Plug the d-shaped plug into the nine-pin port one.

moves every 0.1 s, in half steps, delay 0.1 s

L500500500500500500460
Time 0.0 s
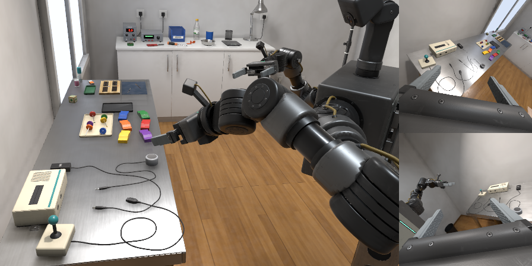C525 R548588558437507423426525563110e625633625 L489591440439550562565487575110e565571347

L496506504500500500460e498490504
L489514507498498498460e494474506
L479532518494496494500e465466513
L466552529493492491460e428478521
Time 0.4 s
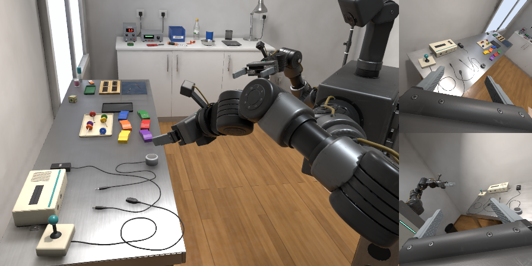C525 R548588558437507423426525563110e625633625 L487593441439551561564487576087e565568347

L453570542491490489468
L442584548489488487500
L440594552487488485500
L444596554485488485500
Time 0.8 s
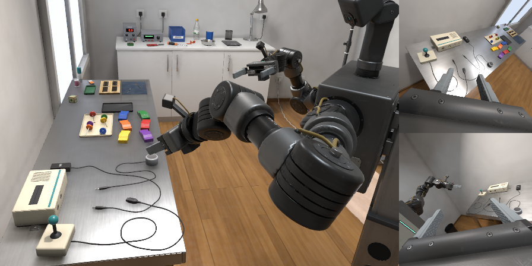C525 R548588558437507423426525563110e625633625 L477607449440560553558487581049e544568354

L450592552485486485500e338640598
L458586549487486487500e371620608
L464578547487486489500e404568599
L470578546485488487500e425526588
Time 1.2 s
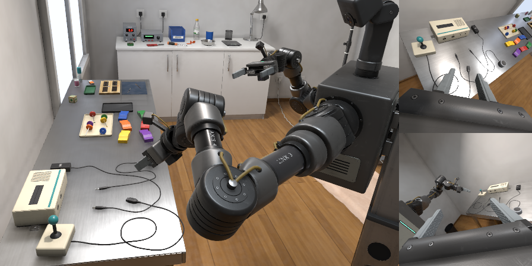C525 R547588558437507423426525563110e625633625 L468626460443571542549489586048e514591371

L472578548485488487500e436504581
L474584550485486485500e441496588
L476594554483484483500e440496602
L480596555483484483500e444498602
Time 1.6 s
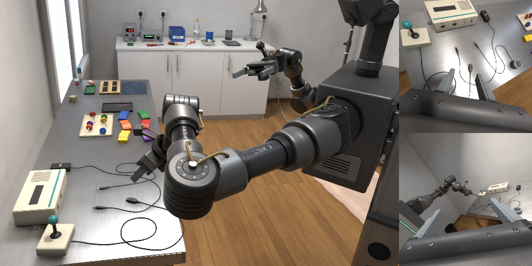C525 R548588558437507423426525563110e625633625 L462643470448580529540493591048e501594389

L484586549483486485500e454498599
L489562537487488487500e468496580
L496540524493492491500e482492555
L499522512496496496500
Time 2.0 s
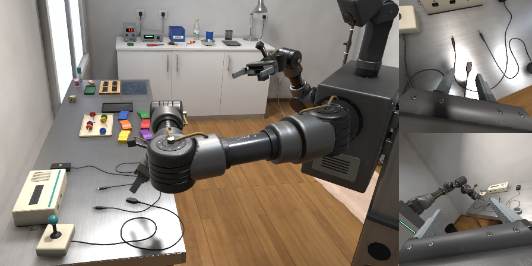C525 R547588558437507423426525563110e625633625 L459659480455588516531499595048e491594408

hold
hold
hold
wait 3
L496510504498498496488e496494506
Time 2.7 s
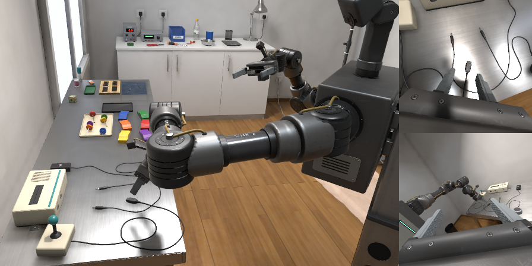C525 R548588558437507423426525563110e625633625 L459661481455588514531500595048e490594411

L489524509499498492500e495486518
L479542518497498488500e490486529
L474554522495498484500e489498543
L479552518495500486500
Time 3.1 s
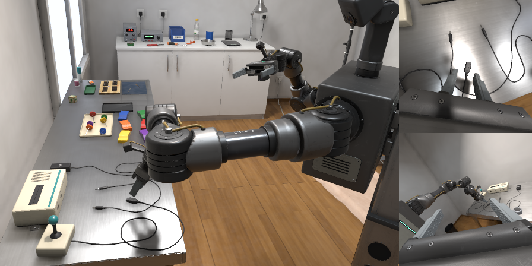C525 R548588558437507423426525563110e625633625 L457666482460591513529500596036e489592415

L487544511497500490500
L496534504
L498524500
L500514498
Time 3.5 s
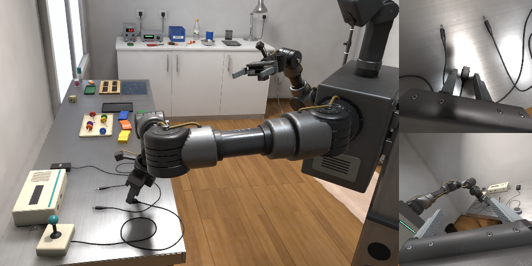C525 R547588558437507423426525563110e625633625 L454675485467594510529500596036e488594421

hold
hold
L500500500500500500464
hold
hold
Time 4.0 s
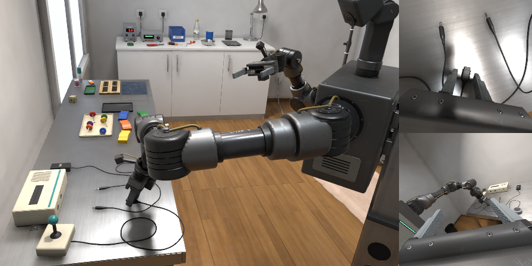C525 R548588558437507423426525563110e625633625 L454677485467594510529500596036e488596421

hold
L500500500
hold
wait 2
R492506495498502496460 L500486500500502500500
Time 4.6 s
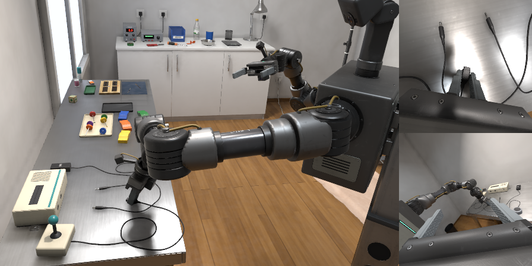C525 R548588558437507423426525563110e625633625 L454677485467594510529500596019e488596421

R481516488497502492460 L500474502502506500500
R464530477491506483460 L501464508506522500500
R448544466488508477460 L505466514510538503500
R433558457484510471460 L507468519514552503500
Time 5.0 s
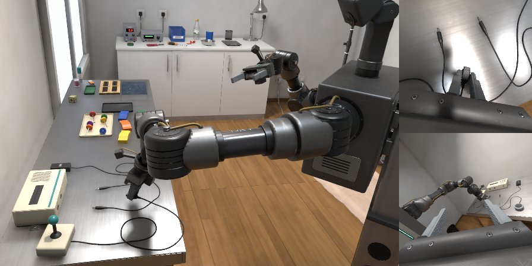C525 R542592555435509424430534563079e622634623 L454672486468593516539498592019e488594419

R421566452483512467460 L508474521516560503500
R416572447481514462473 L508478523518564503500
R416572447481514462500 L510482521518564505500
R418572450481514462500 L512484521518564505500
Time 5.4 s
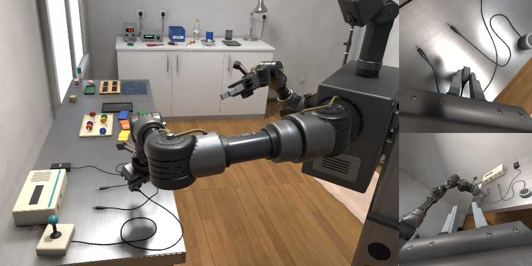C525 R526606545433515428446557562030e612640614 L456667491477590537573491568019e491593409

R418572450481514462500 L514484521516564503500
R418572450483514463500 L513484519516564503500
R418574450483514463500e447516430 L513484519518564503500e498492504
R418572450481514462500 L513486517518564503500
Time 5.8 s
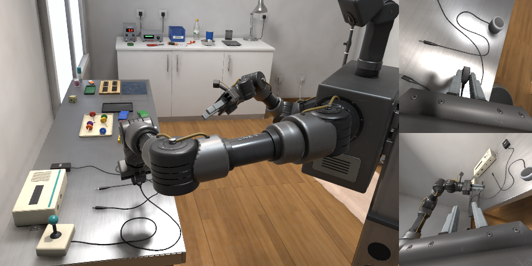C525 R509621535431524431469576557030e601644602 L458664495495584554595488527019e492593405

R418572448481514462500 L515484517516562505500
R418572448481514462500 L515484517516562505500
R418572448481514462500 L515484515516564505500
R418570446481514462500 L515484513516564503500
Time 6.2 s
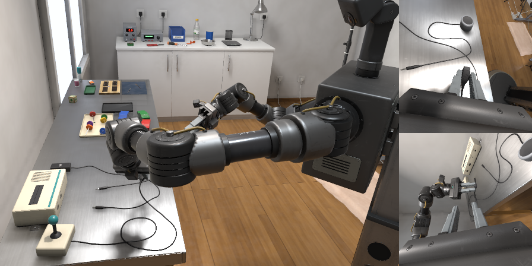C525 R492636524433532433496588547030e590645588 L461660498519577560598490482019e491591409

R420564444483514465500 L515484513516564503500
R430556444484514469500 L515488511514558503500
R442544449486512473500 L513488509512550505500
R461532463490508479500 L510490507508536503500
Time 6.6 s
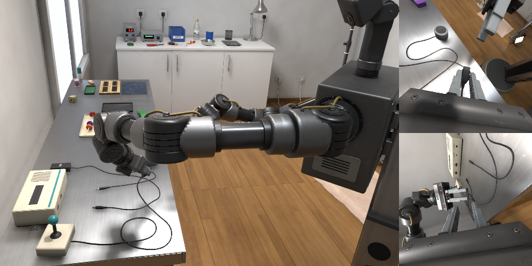C525 R477648513436540434521591535030e580640574 L464658500542572555582497442019e487587423

R476516476495506488500 L506492504506522502500
R489508489 L504498502502512500500
hold
hold
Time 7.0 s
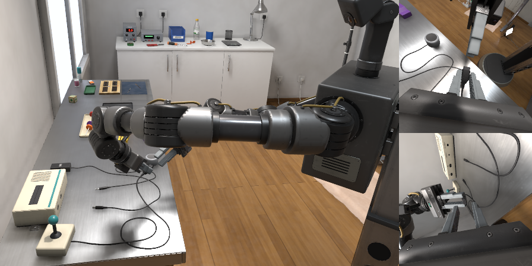C525 R472652508437542435529591531030e575636567 L465657501549570551572500431019e486584433

hold
hold
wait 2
R494502496500500500490
R487506489
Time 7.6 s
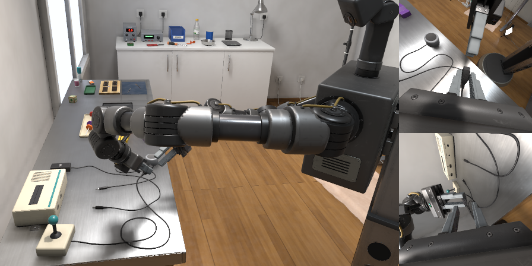C525 R472652508437542435529591531030e575636567 L465657501549571551572500431019e486584434

R481508483
R480510478498500498500
R479510482
R485508485
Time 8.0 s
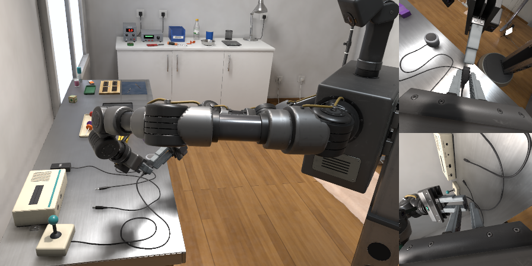C525 R468654504438542434530591530020e572633564 L465657501549571551572500431019e486584434

R492504493
R498502498
hold
R500500500500500500480
hold
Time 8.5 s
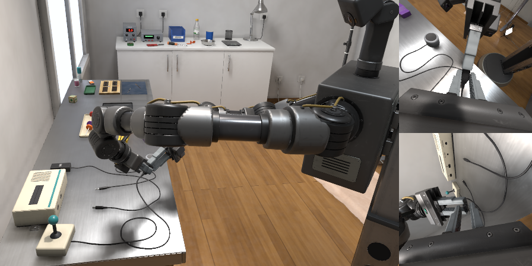C525 R467655503437542434530591530020e570631561 L465657501549571551572500431019e486584434

hold
hold
hold
hold
L500498500500500500522
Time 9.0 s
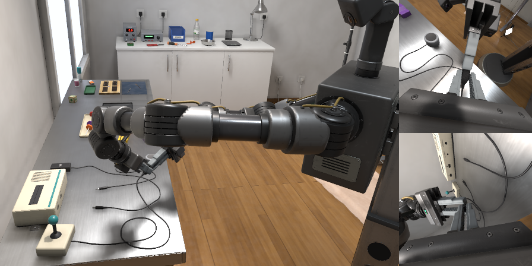C525 R466655503438542434530591530007e570630561 L465657501549570551572500431019e486584434

hold
hold
L502500500
R500498500496502496500
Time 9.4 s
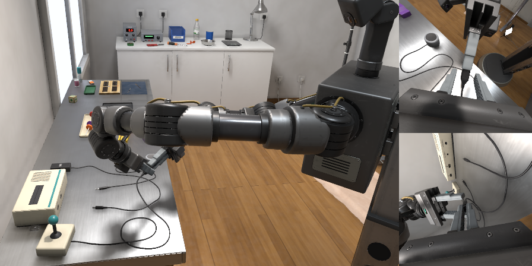C525 R466655503438542434530591530007e570630561 L465656501549570551572500431041e486584434

R500498500476516474500 L500502500
R500500500452532448500e501506486
R502502500435544431500e503508490
R502500500430548424500e500502500 L500500500
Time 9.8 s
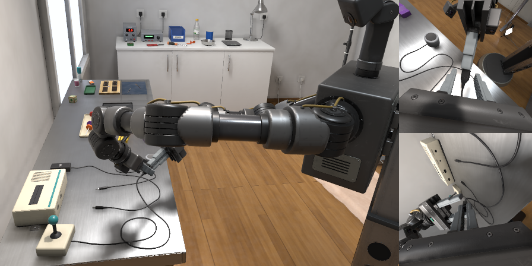C525 R466655503438542434554584503007e570631559 L465657501549570551572500431041e486584434

R500498500430550422500e500498502
R500498500428550422500e500500500
R500498500426550422500e500500500
R500500500428550422500e500500500
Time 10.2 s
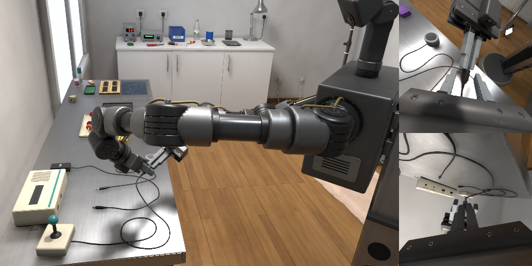C525 R466655503438542434578533447007e570631559 L465657501549570551572500431041e486584434

R500500500428550420500e500498500
R502498500428550422500e500500500
R502500500428550422500e500500500
R502500500426550422500e500500502
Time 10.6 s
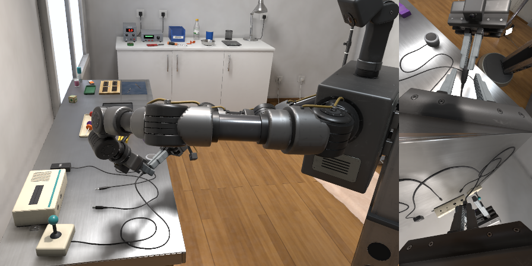C525 R466655503437543435552460424007e570631559 L465657501549570551572500431041e486584434

R500500500426550422500e500498500
R500498500428550424500e498500500
R500500500437542433500e500498502
R502500500448534446500
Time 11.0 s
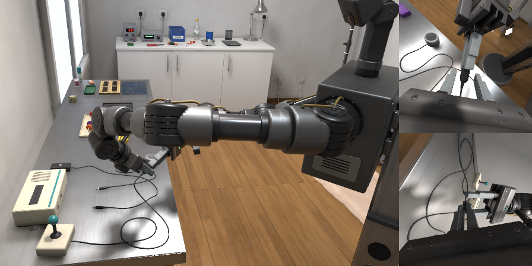C525 R466655503437542435493413451007e571631559 L465657501549570551572500431041e486584434

R500500502470520468500
R500500500489508487500
R500498500498502498500
L500500500500498500460
